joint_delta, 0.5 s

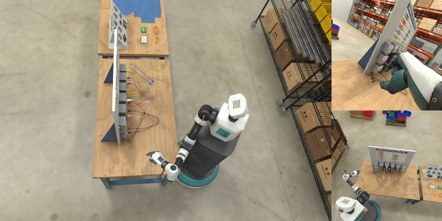R joints 33 1 81 -78 -109 84, 456 -400 251, -2 -60 -80, -36 -74 56, 16, tips 15 25 124, 15 68 126, 7 44 74, -10 40 66, -21 39 59. Torso joints 359. Base. Camera 920 -248 1968, -45 -12 -88, -46 88 12

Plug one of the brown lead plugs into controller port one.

R483657438762479322499t500500500i500500500m500500500r500500500l500500500 B500500500
